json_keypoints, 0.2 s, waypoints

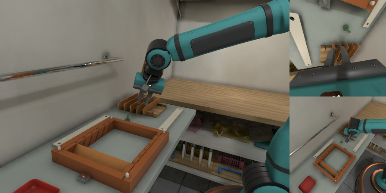R 541 97 86, 40 -20 -89, 77 61 20, 20. Camera 96 704 345, 56 -77 -30, -80 -60 6
{"arm": {"points": [493.0, 122.0, 193.0, 525.4, 85.4, 81.7, 555.8, 109.5, 89.6]}}

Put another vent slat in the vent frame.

{"arm": {"points": [522.6, 87.0, 196.2, 538.9, 35.0, 87.4, 574.1, 52.8, 91.4]}}
